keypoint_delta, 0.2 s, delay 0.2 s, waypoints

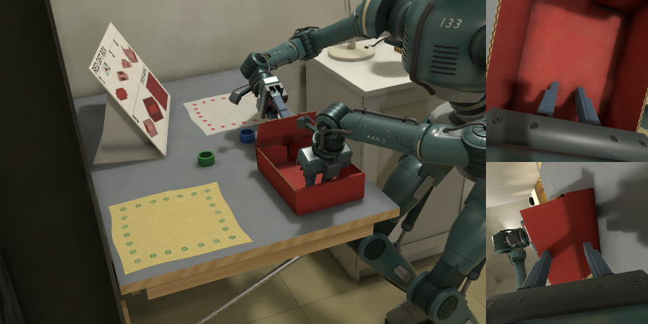R 60 616 1276, 31 46 -83, -15 89 44, 55. L 124 690 1105, -13 93 33, 93 0 36, 30. Base. Camera 1488, -3 49 87, 100 7 0

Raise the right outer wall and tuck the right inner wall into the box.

R505502488499504501500496498 L499504500502499500502500500 B500500500
